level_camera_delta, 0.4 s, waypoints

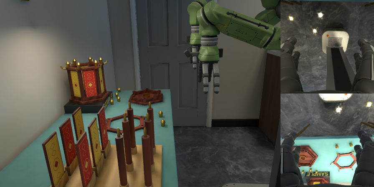R 267 204 1049, 0 100 1, -12 0 -99, 126, tips 18 -74 147, 18 74 147, -18 74 147, -18 -74 147. L 247 239 798, 0 100 1, 12 -1 99, 126, tips 18 74 147, 18 -74 147, -18 -74 147, -18 74 147. Base. Camera 455, -2 31 95, 100 6 0

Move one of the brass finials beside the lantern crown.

R496502505499500499500 L496501505499500499500 B572449525
